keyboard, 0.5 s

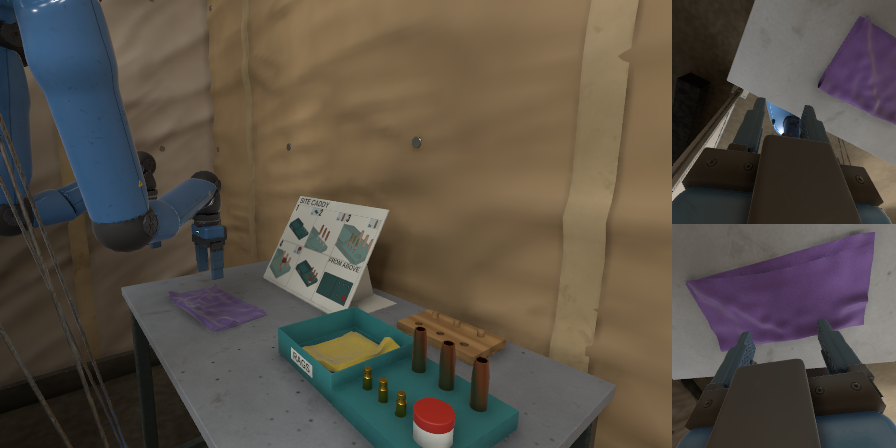R -331 297 945, 0 100 0, 67 0 -74, 80. L -538 248 1055, 1 100 2, 84 0 -54, 46. Base. Camera 399, 0 18 98, 100 0 0

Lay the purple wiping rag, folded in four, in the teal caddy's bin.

R> d4 f53 w5 q1
